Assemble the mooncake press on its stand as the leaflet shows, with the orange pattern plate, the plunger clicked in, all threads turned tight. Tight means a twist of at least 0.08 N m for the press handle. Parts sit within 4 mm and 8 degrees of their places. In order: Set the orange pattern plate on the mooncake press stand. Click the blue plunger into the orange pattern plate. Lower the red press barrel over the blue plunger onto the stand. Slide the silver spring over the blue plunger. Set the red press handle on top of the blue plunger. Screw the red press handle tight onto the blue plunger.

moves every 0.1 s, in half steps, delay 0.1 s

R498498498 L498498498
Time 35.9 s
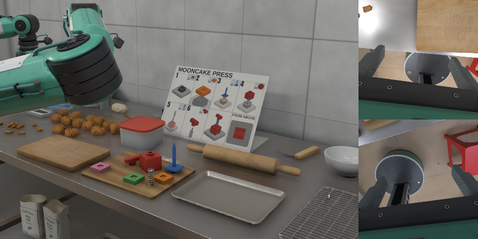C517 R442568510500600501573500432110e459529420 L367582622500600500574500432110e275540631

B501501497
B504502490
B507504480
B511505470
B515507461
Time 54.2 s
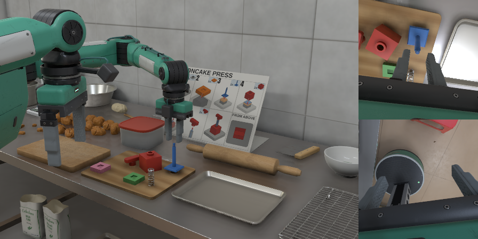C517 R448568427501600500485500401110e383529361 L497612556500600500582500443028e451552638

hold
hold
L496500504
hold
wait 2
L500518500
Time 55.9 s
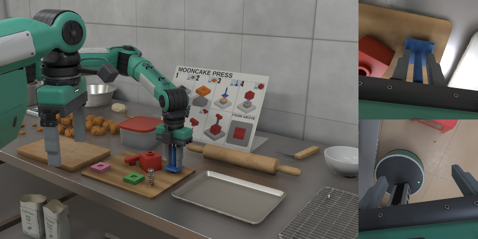C517 R448568427501600500485500401110e383529361 L497634557500600500582500443028e452561637

L498498500500500500472
hold
hold
hold
hold
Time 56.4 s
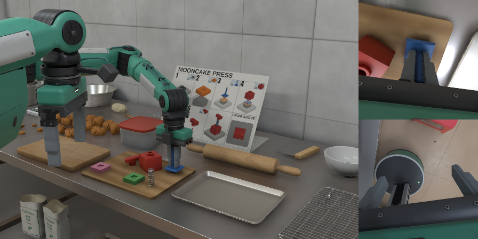C517 R448568427501600500486500401110e383529361 L497634557500600500582500443011e452561637

hold
L498498502496500494500
L498496502491500486500
L498496500485500479500
L498496500481500473500
L498500500479500469500
L500502502477500469500
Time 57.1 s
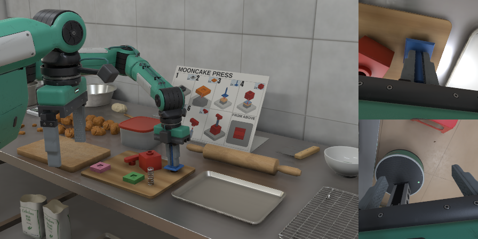C517 R448568427501600500485500401110e383529361 L496633557508600495582490443012e448561642

L500502500477500469500
L502502500479500471500
L502504500481500475500
L502504500485500481500
hold
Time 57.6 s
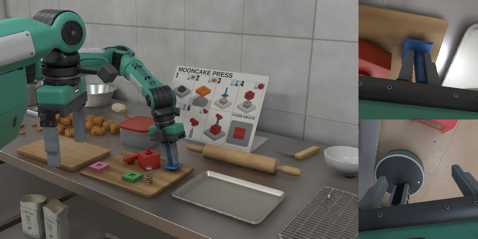C517 R448568427501600500485500401110e383530361 L496632557518598488580478444016e444562646

hold
hold
hold
L504504500494500492500
L504504498498500498500
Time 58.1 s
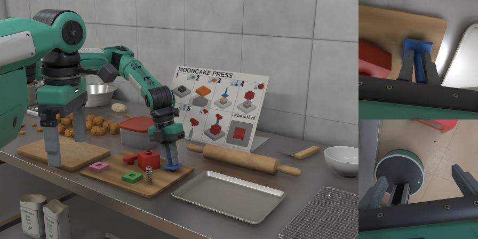C517 R448568427501600500486500401110e383530361 L496633557519597487579477444015e444563646

L506504498502500504500e513496485
L508502496506500508500
L508500496511500512500
L502496498511500516500
L498498500502498504500
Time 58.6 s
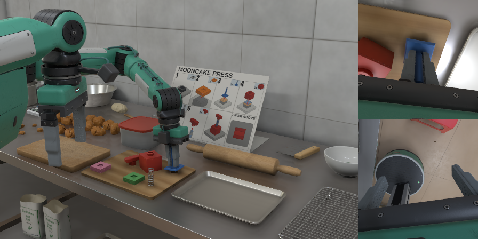C517 R448568427501600500486500401110e383529361 L497634557508600494581491442011e449561640

L496498502493498488500
L494496504489500482500
L498494500485500479500
L498498500483500475500
L500498500481500473500
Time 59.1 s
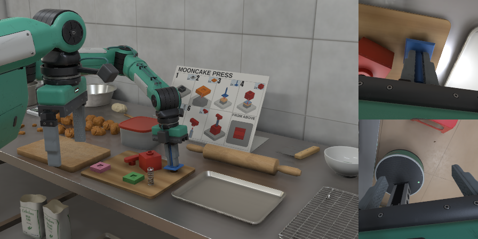C517 R448568427501600500485500401110e383529361 L496633557513599491581485443011e446562644

L500502500479500471500
L502502500479500473500
hold
L500496498
hold
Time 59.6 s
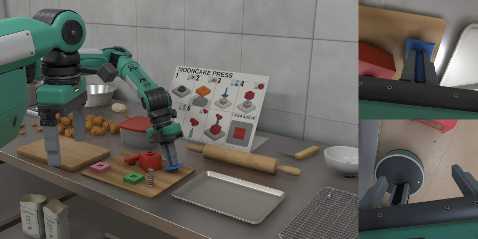C517 R448568427501600500486500401110e383529361 L496633557526595482578469446011e441564649

hold
L500496500498500496500
L500498500
L500500500502500502500
L500502500506500510500e519492481
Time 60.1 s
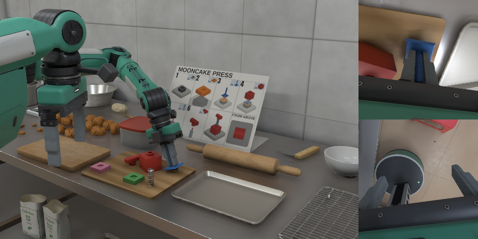C517 R448568427501600500486500401110e383529361 L496633557527594481577467446011e440564649

L500504500511500516500
L500506500513500517500
L500506500515500517500
L500504500513500517500
L500502500513500517500
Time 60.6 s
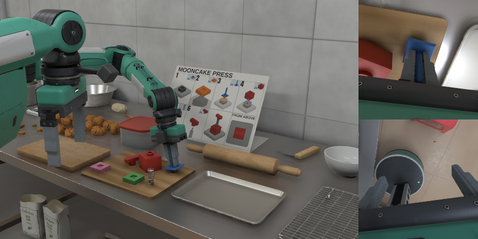C517 R448568427501600500485500401110e383529361 L497633557515598490580482443011e446562644

L498500502513500515500
L498492502511500512500
L498486502506500508500
L498486500502500504500
hold
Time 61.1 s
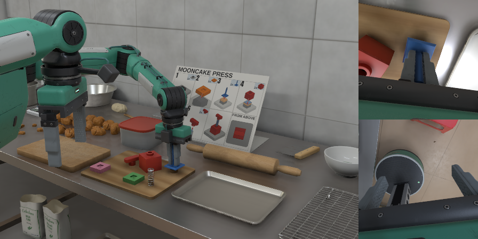C517 R448568427501600500486500401110e383529361 L497632557502600499582498442011e451560638

hold
hold
hold
L498476500
L498452502
Re504500502 L494426510e496466508
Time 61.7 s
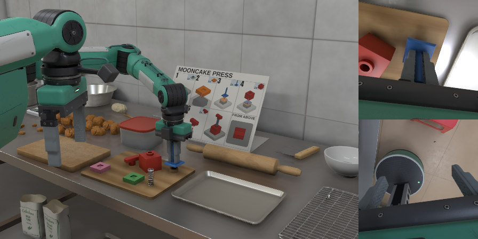C517 R448568427501600500485500401110e383529361 L497627557502600499582498442011e451559638

L489416524e487462519
L480434557e464472542
L474462587e445484560
L466484606500500502500
L465490610
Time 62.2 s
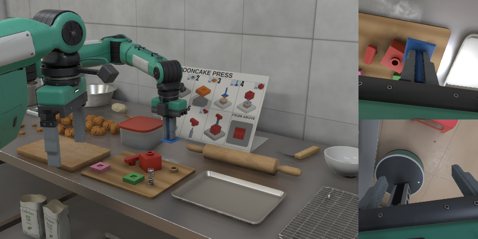C517 R448568427501600500486500401110e383530361 L492613573502600499582498442011e439552651

L465494610502502502500
L467494610
L467494608
L467494608
L465494608e412498542
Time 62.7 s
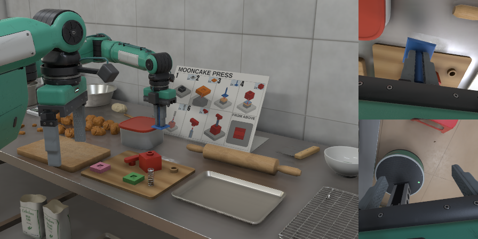C517 R448568427501600500485500401110e383530361 L483612602501600499581499442011e415554667

L465492610e412498538
L467492610500502500500e413500532
L467494608
L467494608
L467494608
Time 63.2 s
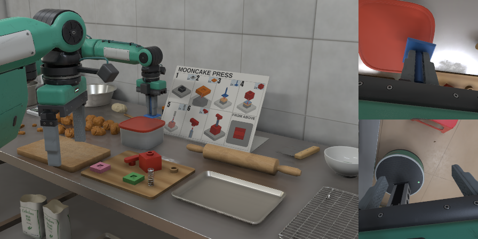C517 R448568427501600500485500401110e383529361 L474611631501600499581499441011e391554675

L467492608
L467492608
L467492608502502500500e442506502
L467492608e448508500
L467494608e456506498
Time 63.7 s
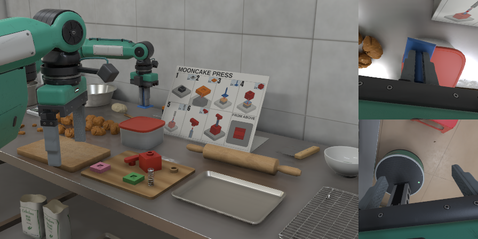C517 R448568427501600500485500401110e383529361 L466609657501600499580499440011e376554677

L471494607e466504499
L485498609e486504499
L503500610
L529504605502502502500
L550510596
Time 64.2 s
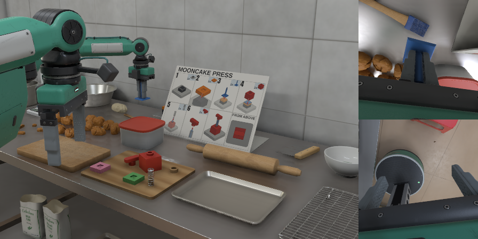C517 R448568427501600500485500401110e383529361 L464609689500600499580499440011e371555677

L572516581
L583518571
L587516562
L582516557
L568512543
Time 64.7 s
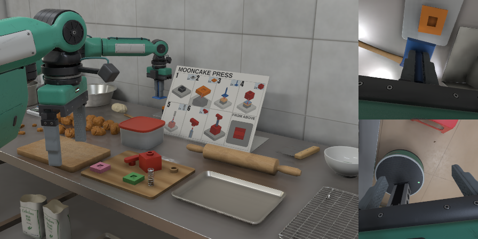C517 R448568427501600500486500401110e383529361 L484614709500600499579500439011e398554674

L549508528
L527502513
hold
hold
hold
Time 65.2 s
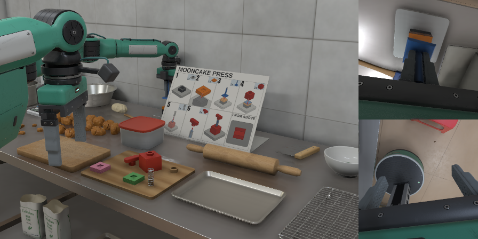C517 R448568427501600500486500401110e383529361 L490616713500600500579500439011e407554671

hold
L498498498500502500500
L498500498500498498500
L498504496500490498500
L498514496498488498500
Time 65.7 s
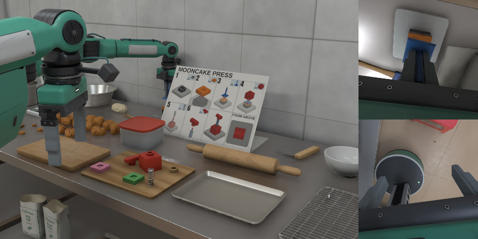C517 R448568427501600500485500401110e383529361 L491617713501600500581499441011e407554671

L498524496498490496500
L498524496500492496500
L496520496
L498514498500500500500
L498512498
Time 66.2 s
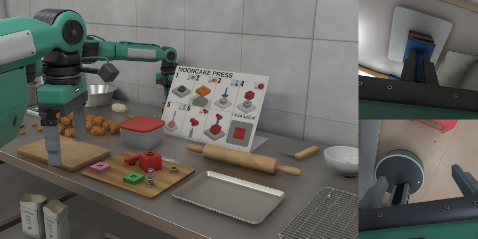C517 R448568427501600500486500401110e383529361 L490622713502600499584498446011e406556671

L498514498
L498516498
L498516498
L498524498
L498526498
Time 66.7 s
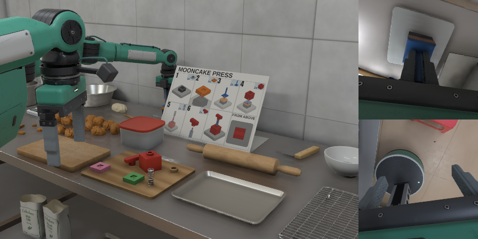C517 R448568427501600500486500401110e383529361 L490625712503600500584498446011e407556671

hold
L498520500
L498506500
L498494500
L498482500
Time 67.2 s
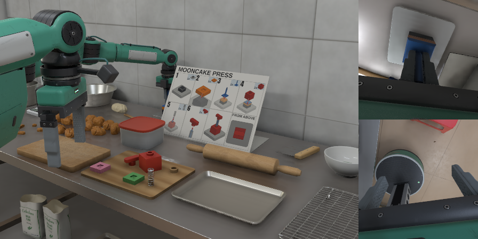C517 R448568427501600500486500401110e383529361 L490625712501600499584498446011e407557671

L498476498
hold
hold
hold
hold
